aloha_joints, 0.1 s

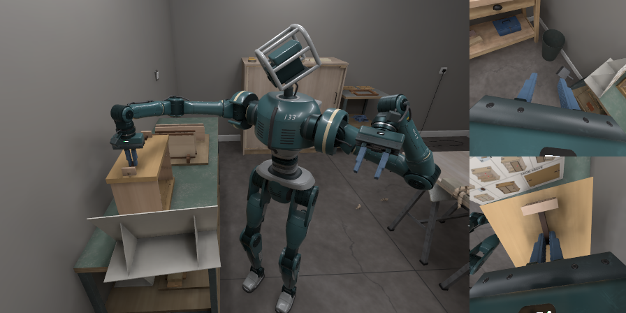R joints 95 51 -82 65 88 -102 -29, 550 -405 310, 0 0 -100, 68 -73 0, 9. L joints 2 74 57 134 91 -107 31, 327 395 463, 72 0 -70, -1 -100 -1, 42. Torso joints 499. Base. Camera 1019 459 840, -70 -52 -49, -60 80 0
[0.036, 1.297, 0.998, 2.346, 1.581, -1.863, 0.549, 0.38, 1.664, 0.891, -1.437, 1.137, 1.537, -1.778, -0.508, 0.08, 0.499, 0.000, 0.000, 0.000]

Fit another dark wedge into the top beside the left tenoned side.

[0.036, 1.296, 0.998, 2.346, 1.581, -1.863, 0.548, 0.38, 1.662, 0.884, -1.436, 1.124, 1.541, -1.781, -0.514, 0.00, 0.499, 0.000, 0.000, 0.000]
